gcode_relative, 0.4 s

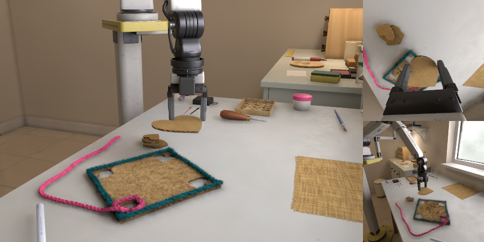R 621 -58 840, 0 0 -100, 44 90 0, 57. Camera 1305 -380 1068, -87 39 -30, 41 91 0

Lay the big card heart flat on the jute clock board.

G91 G1 X47.5 Y-68.1 Z-21.5 A0.0 B0.0 C0.0 S50.9
